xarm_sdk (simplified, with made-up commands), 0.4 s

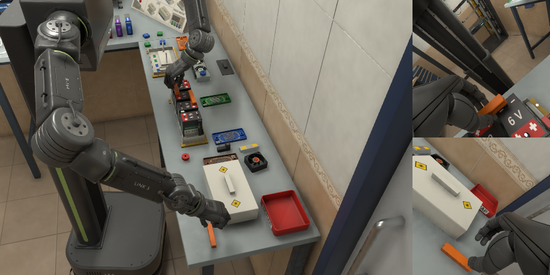R 463 -446 976, 0 0 -100, 98 21 0, 27, tips 12 20 105, 20 59 106, 6 59 105, -8 34 55, -18 33 50. L 318 111 1033, 0 0 -100, 97 26 0, 13, tips 13 -26 105, 20 -52 106, 5 -52 105, -8 -34 55, -18 -33 49. Base. Camera 452 -1049 1886, -1 72 -69, 100 2 1
right.set_servo_cartesian([463.0, -445.5, 975.7, 179.9, 0.0, 102.0])
right.set_gripper_position(281)
right.move_thumb(12.3, 19.6, 104.8)
right.move_index(19.6, 58.8, 105.7)
right.move_middle(5.6, 58.7, 105.1)
right.move_ring(-8.0, 34.1, 55.4)
right.move_little(-18.1, 32.8, 50.3)
left.set_servo_cartesian([317.7, 111.0, 1033.2, 179.9, 0.0, 105.0])
left.set_gripper_position(136)
left.move_thumb(12.8, -26.5, 105.1)
left.move_index(19.9, -51.9, 105.6)
left.move_middle(5.3, -52.0, 105.5)
left.move_ring(-8.1, -33.5, 54.5)
left.move_little(-17.8, -32.6, 48.9)
base.move(0.0, 0.0, 0.0)

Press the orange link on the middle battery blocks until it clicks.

right.set_servo_cartesian([463.2, -443.6, 975.6, 179.9, 0.0, 102.0])
right.set_gripper_position(277)
right.move_thumb(12.5, 19.6, 104.9)
right.move_middle(5.5, 58.6, 105.0)
right.move_ring(-7.9, 33.7, 55.1)
right.move_little(-17.9, 32.8, 49.7)
left.set_servo_cartesian([318.4, 113.0, 1031.7, 180.0, 0.1, 105.0])
left.set_gripper_position(96)
left.move_thumb(12.9, -28.9, 104.6)
left.move_index(19.8, -50.7, 105.3)
left.move_middle(5.0, -49.9, 104.4)
left.move_ring(-8.2, -33.5, 54.6)
left.move_little(-17.6, -32.6, 49.0)
base.move(0.1, 0.1, 0.0)
